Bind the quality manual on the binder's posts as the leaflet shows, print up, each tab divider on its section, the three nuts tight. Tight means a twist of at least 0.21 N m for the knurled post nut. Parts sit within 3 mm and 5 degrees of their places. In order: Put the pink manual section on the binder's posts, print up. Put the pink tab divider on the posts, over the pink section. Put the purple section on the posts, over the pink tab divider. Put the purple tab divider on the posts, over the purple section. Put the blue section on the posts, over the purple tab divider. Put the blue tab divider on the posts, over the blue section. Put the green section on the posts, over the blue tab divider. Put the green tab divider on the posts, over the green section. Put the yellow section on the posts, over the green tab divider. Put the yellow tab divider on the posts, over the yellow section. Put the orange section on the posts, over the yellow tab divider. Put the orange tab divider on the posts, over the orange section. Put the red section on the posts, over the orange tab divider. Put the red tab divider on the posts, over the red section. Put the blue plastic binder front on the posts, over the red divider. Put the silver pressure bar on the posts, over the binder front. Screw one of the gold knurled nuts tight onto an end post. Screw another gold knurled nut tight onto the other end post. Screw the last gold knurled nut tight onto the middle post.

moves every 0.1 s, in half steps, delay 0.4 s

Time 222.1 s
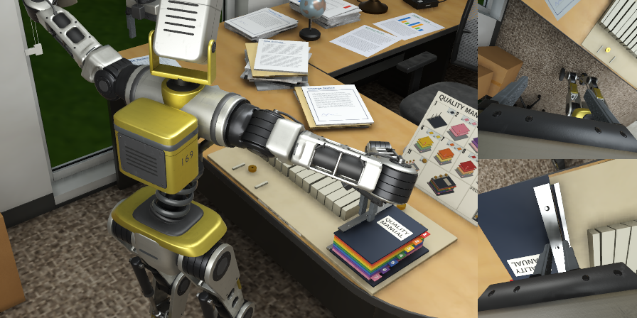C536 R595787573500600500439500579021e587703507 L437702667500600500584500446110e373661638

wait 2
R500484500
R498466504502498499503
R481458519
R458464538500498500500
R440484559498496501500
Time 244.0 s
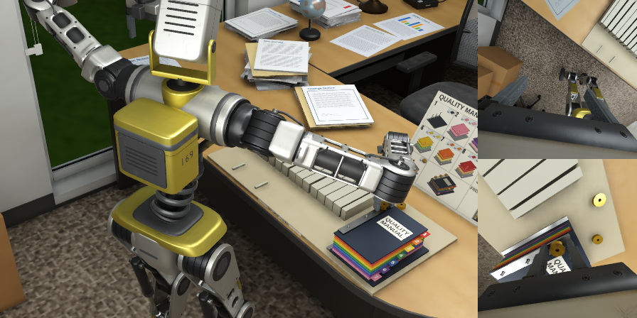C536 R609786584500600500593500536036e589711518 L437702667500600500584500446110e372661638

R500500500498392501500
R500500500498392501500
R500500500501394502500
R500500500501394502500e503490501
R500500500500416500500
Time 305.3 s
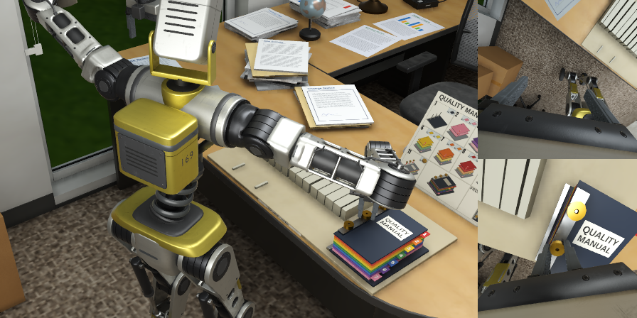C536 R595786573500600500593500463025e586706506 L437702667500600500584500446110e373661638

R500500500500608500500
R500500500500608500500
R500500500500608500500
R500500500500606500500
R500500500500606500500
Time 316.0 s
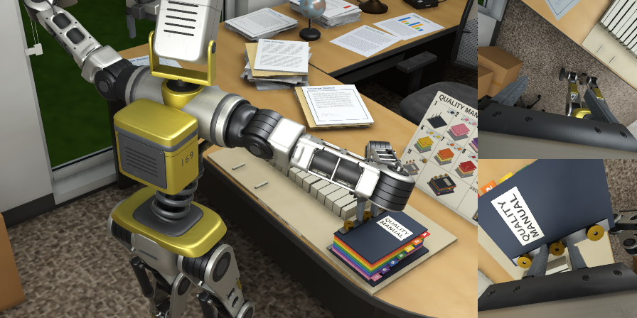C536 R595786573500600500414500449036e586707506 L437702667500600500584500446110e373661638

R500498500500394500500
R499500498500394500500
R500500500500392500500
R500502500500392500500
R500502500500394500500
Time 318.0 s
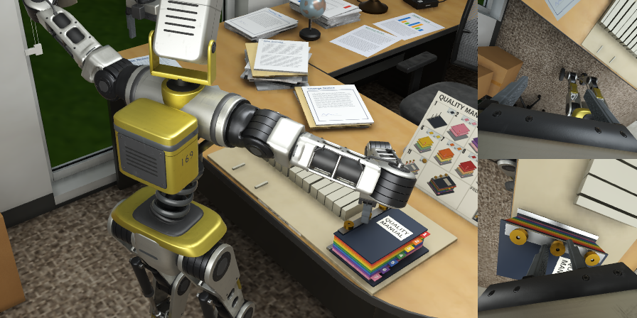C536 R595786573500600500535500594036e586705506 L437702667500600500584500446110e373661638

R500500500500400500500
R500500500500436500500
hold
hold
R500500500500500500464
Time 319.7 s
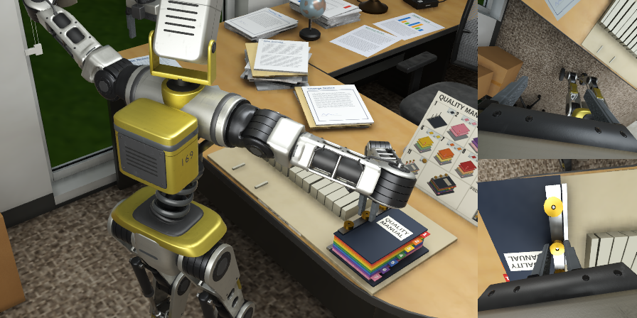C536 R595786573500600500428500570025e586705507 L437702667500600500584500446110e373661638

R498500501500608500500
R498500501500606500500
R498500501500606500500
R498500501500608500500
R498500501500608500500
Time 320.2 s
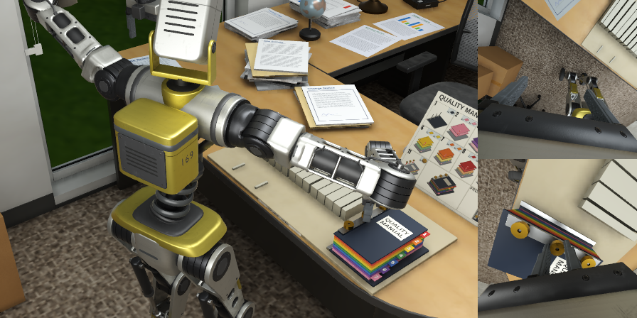C536 R595786573500600500518500598025e586706506 L437702667500600500584500446110e373661638

R498500501500606500500
R498500501500606500500
R498500501500608500500
R498500501500610500500e502492499
R500500500500610500500
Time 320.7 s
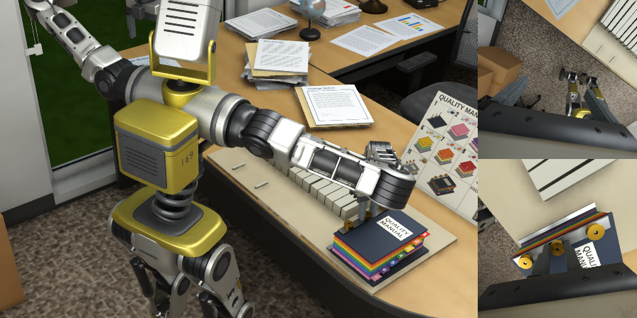C536 R595786573500600500595500531025e586706506 L437702667500600500584500446110e373661638

R500498500500608500500
R500498500500608500500
R500498500500610500500
R500498500500610500500
R500498500500608500500
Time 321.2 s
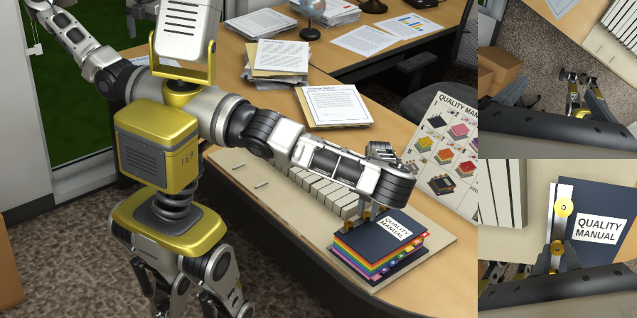C536 R595786573500600500585500447025e586705506 L437702667500600500584500446110e373661638

R500498500500608500500
R500498500500610500500
R500498500500610500500
R500498500500610500500
R500498500500610500500
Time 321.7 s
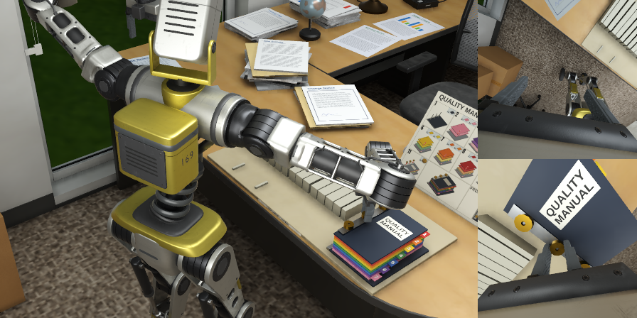C536 R595786573500600500503500400025e586705506 L437702667500600500584500446110e373661638

R500498500500602500500
R500498500500566500500
hold
hold
hold
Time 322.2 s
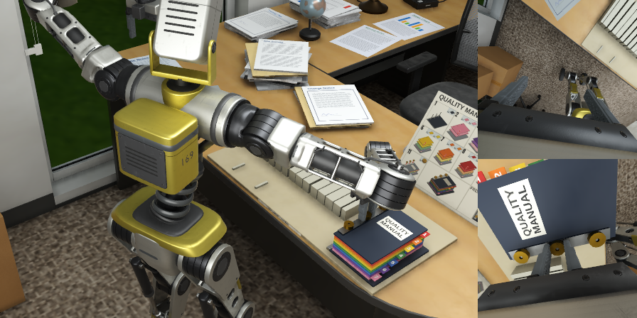C536 R595786573500600500413500450025e586706506 L437702667500600500584500446110e373661638

hold
hold
R500496500
hold
R500496500500502500500
hold
hold
R500496500500502500511
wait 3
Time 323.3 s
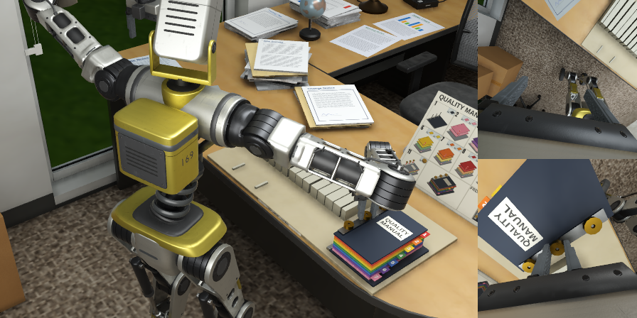C536 R595786573500600500403500477025e586706506 L437702667500600500584500446110e373661638

R500502500500476500500
R500502500500434500500
R499500498500404500500
R499500498500396500500
R500500500500394500500
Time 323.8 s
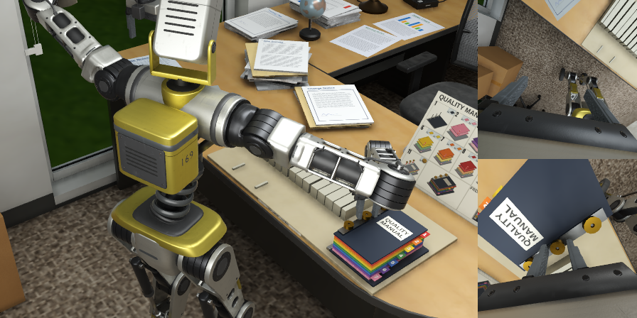C536 R595786573500600500403500477036e586706506 L437702667500600500584500446110e373661638

R500500500498392501500
R500500500498392501500
R500500500500394500500
R500500500500416500500
R500500500500458500500
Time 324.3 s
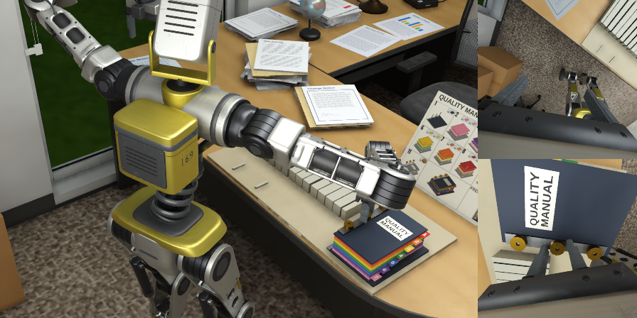C536 R595786573500600501448501415036e586705506 L437702667500600500584500446110e373661638

hold
hold
R500500500500500500464
hold
hold
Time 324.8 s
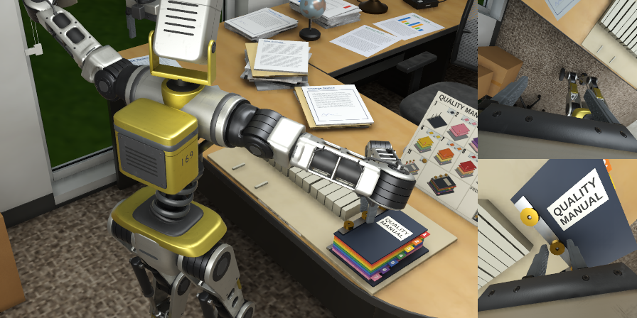C536 R595786573500600500523500403036e586706506 L437702667500600500584500446110e373661638

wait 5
R500502500
hold
hold
R500502500500538500504
R500502500500574500500
R500502500500592500500
R500502500500588500500
R500502500500556500500
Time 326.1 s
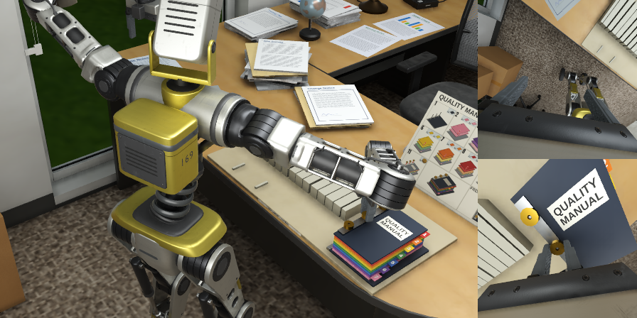C536 R595786573500600500523500403025e586706506 L437702667500600500584500446110e373661638

R500502500500524500504
hold
hold
R500502500500502500514
hold
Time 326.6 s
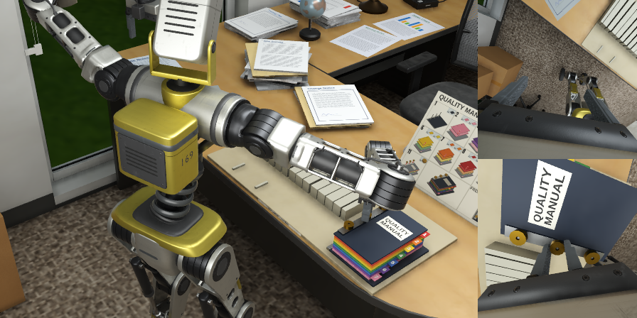C536 R595786573500600500462500407026e586706506 L437702667500600500584500446110e373661638

hold
hold
R500484500
R500466500
R503446498
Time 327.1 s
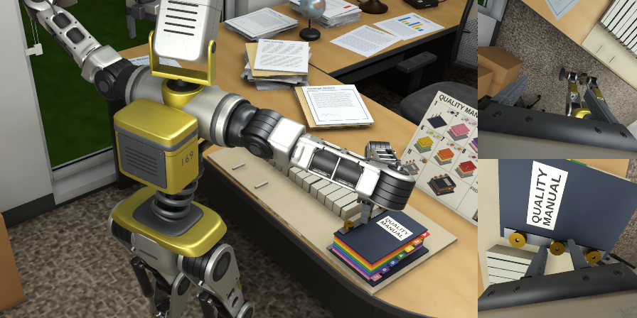C536 R595786573500600500458500409040e586706506 L437702667500600500584500446110e373661638

R508432490
R521426473
R533430458
R538438452e477432465
R537446453e476444470
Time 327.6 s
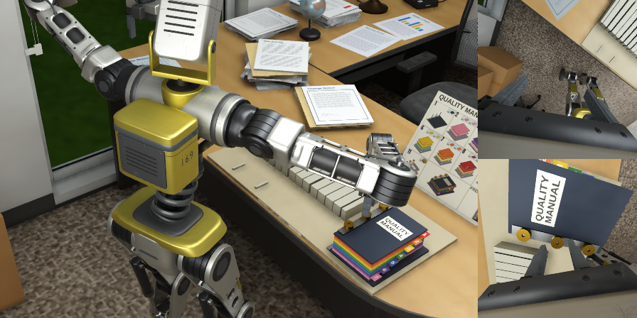C536 R596778573500600500457500410040e586703505 L437702667500600500584500446110e373661638

R529460463
R521474473
R510488486
hold
R500500500
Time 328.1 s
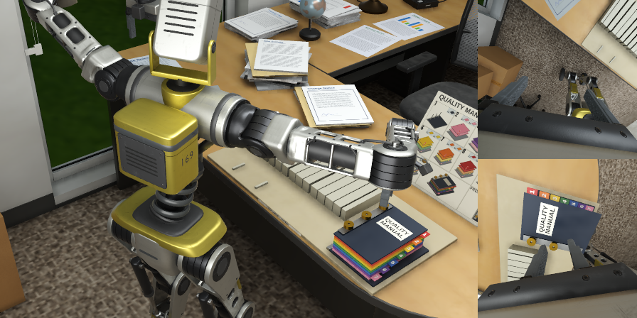C536 R604761562500600500457501410040e581686497 L437702667500600500584500446110e373661638

hold
hold
hold
hold
hold
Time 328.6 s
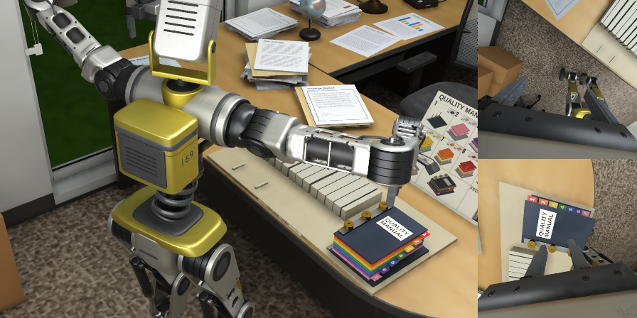C536 R606759559500600500457500410040e579682496 L437702667500600500584500446110e373661638

hold
hold
hold
hold
hold
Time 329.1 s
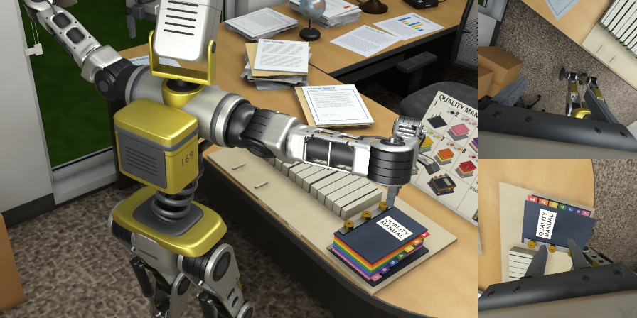C536 R606759559500600500457500410040e579682496 L437702667500600500584500446110e373661638

done
